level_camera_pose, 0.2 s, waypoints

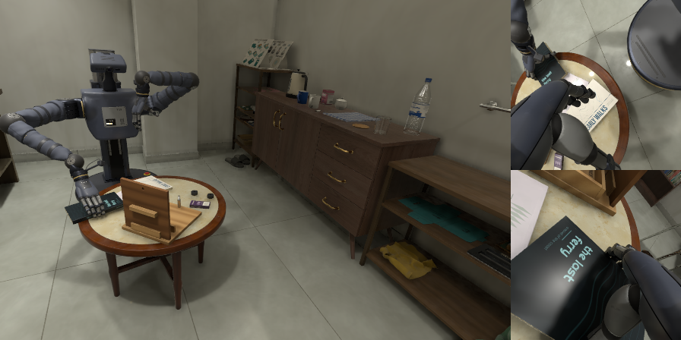R -662 731 1078, 0 100 1, 75 1 -66, 96, tips 15 -35 107, 21 124 112, 4 123 114, -13 123 111, -28 116 94. L -535 415 1452, 42 85 32, 67 -53 53, 96, tips 15 12 123, 21 -106 124, 4 -106 125, -13 -107 122, -28 -104 102. Base. Camera 1199, 4 41 91, 100 -9 0
R334683520500600501575501434096t500500500i500500500m500500500r500500500l500500500 L366604613542585532567447553096t500500500i500500500m500500500r500500500l500500500 B500500500

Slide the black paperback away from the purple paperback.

R332683518500600501584501446096t499503503i500498502m500500499r500499501
